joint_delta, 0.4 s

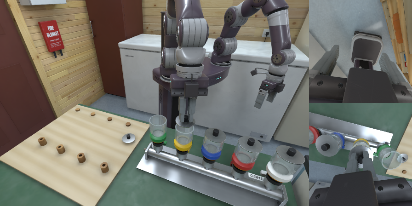R joints 31 10 18 94 0 50 0, 416 -402 243, 13 -8 -99, -51 -86 0, 14. L joints -9 12 33 105 0 30 10, 392 134 95, 0 0 -100, 0 -100 0, 94. Torso joints 670. Base. Camera 695 -672 537, -72 42 -54, 51 86 -2

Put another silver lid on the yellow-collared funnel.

R501500521521501450499486 B500500500
